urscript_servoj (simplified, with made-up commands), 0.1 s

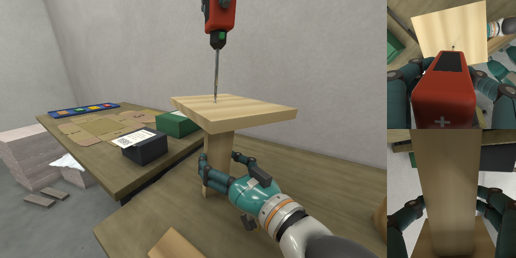R joints 33 14 -51 91 32 -4 -95, 449 171 876, 51 86 -1, -86 51 0, 63, tips 0 -41 145, 12 38 146, -12 38 147. L joints 145 66 -115 100 -51 82 -86, 436 185 1174, 6 0 -100, -70 -71 -4, 34, tips 0 24 143, 12 -28 146, -12 -27 146. Torso joints 477. Base. Head 36 22. Camera 182 54 1068, 75 54 -37, 59 -81 0
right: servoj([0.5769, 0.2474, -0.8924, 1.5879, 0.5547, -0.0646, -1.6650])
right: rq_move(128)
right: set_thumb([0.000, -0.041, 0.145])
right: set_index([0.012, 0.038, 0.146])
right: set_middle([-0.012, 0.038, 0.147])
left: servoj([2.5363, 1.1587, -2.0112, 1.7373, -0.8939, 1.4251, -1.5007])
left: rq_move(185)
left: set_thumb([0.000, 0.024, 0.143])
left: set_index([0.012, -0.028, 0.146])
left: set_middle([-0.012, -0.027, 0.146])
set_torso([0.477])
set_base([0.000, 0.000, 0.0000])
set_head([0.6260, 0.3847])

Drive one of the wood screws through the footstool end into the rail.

right: servoj([0.5840, 0.2509, -0.8948, 1.5894, 0.5579, -0.0647, -1.6629])
right: rq_move(159)
right: set_thumb([0.000, 0.009, 0.123])
right: set_index([0.012, -0.005, 0.131])
right: set_middle([-0.012, -0.004, 0.132])
left: servoj([2.5246, 1.1611, -2.0170, 1.7541, -0.9039, 1.4098, -1.5053])
left: rq_move(215)
left: set_thumb([0.000, -0.019, 0.116])
left: set_index([0.012, 0.011, 0.129])
left: set_middle([-0.012, 0.012, 0.129])
set_base([0.000, 0.000, -0.0001])
